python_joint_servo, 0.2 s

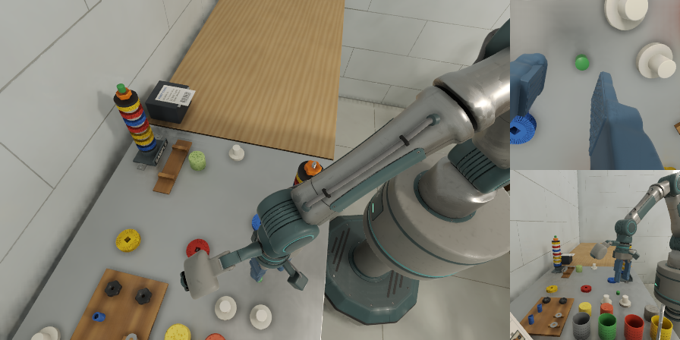R joints -48 31 100 1 41 86, 419 445 84, 8 12 -99, 62 77 14, 44. Torso joints 89. Camera 384 591 714, 21 -51 -83, -90 -44 4
arm.servo_j([-0.846, 0.535, 1.741, 0.024, 0.718, 1.504])
arm.gripper.move(0.044)
torso.move(0.089)

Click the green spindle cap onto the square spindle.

arm.servo_j([-0.849, 0.546, 1.753, 0.021, 0.682, 1.488])
